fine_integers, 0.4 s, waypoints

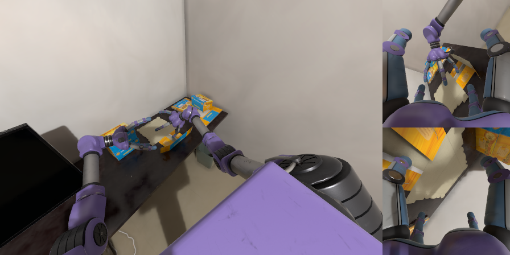R 839 -325 99, 64 43 -64, 68 8 73, 195, tips 0 -110 179, 109 0 179, 0 110 179, -109 0 179. L 676 -137 237, -6 -98 -21, -99 9 -13, 195, tips 0 110 179, 110 0 179, 0 -110 179, -110 0 179. Camera 89 -47 766, 61 -42 -67, -56 -83 0
83938,-32456,9897,15804,20806,11642,19540,0,-10986,17882,10944,-1,17896,-2,10954,17892,-10944,0,17897,67585,-13738,23667,12284,-15008,11469,19540,0,10969,17889,10980,1,17881,-1,-10980,17881,-10971,-13,17910

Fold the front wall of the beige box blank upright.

85917,-36366,9890,15807,20792,11600,19540,0,-10955,17894,10935,-1,17901,-2,10935,17901,-10935,-1,17900,67589,-13739,23662,12278,-15005,11466,19540,0,10978,17881,10987,1,17877,-1,-10987,17877,-10961,-22,17917
